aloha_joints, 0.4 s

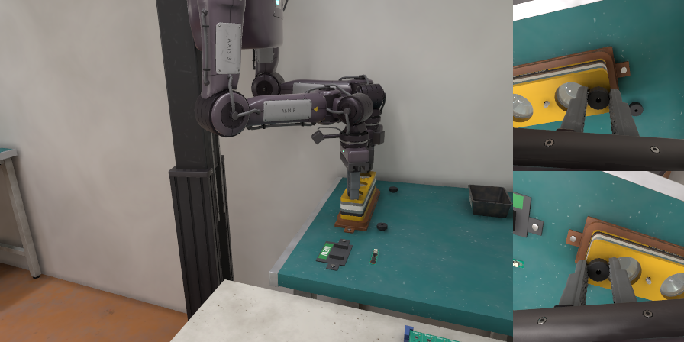R joints -8 5 -44 99 71 -88 143, 316 -72 88, 0 0 -100, -18 98 0, 23. L joints -6 2 -6 96 -69 -89 -133, 361 129 89, 0 0 -100, 49 87 0, 24. Torso joints 902. Base. Camera 278 -992 446, -21 93 -31, 98 20 -5
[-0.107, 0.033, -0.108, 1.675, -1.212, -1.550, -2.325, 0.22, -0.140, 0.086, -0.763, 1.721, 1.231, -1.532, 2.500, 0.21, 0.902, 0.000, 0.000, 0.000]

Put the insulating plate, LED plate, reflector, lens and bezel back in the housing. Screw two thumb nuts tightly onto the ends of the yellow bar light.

[-0.102, 0.035, -0.109, 1.669, -1.230, -1.547, -2.402, 0.33, -0.133, 0.084, -0.770, 1.715, 1.264, -1.536, 2.569, 0.33, 0.902, 0.000, 0.000, 0.000]
